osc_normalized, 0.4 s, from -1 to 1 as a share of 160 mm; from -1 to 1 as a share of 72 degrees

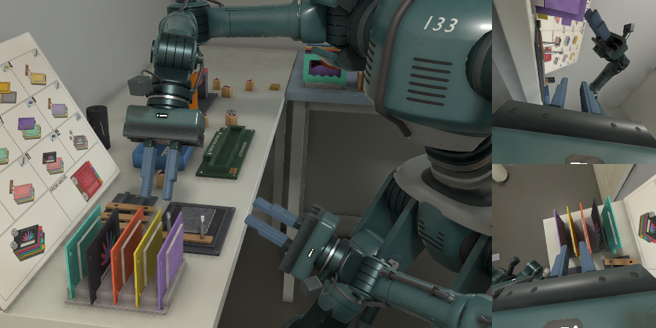R 500 -73 132, 35 44 -83, 79 -61 0, 20. L 335 -64 57, 58 -74 35, -32 19 93, 24. Base. Camera 753 637 517, -45 -79 -42, -87 48 2

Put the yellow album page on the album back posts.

[0.005, 0.020, -0.068, 0.000, 0.000, 0.000, 0.63, 0.000, 0.000, 0.000, 0.000, 0.000, 0.000, 0.56, 0.000, 0.000, 0.000]
